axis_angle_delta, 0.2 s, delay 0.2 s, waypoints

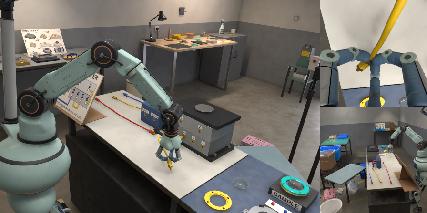R 386 -418 908, 14 8 -99, 89 -45 9, 4, tips 0 -16 133, 4 4 132, -6 7 131. Base. Camera -357 -1106 1612, 63 66 -40, 74 -67 7

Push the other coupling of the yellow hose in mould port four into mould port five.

position: 2.7 -1.5 0.3; rotation: -0.15 0.08 0.99 14.7; gripper: 1.4; thumb: 0.0 2.2 -1.7; index: -2.4 -1.5 -2.7; middle: 2.1 -1.5 -2.4
base: -0.1 0.0 0.0
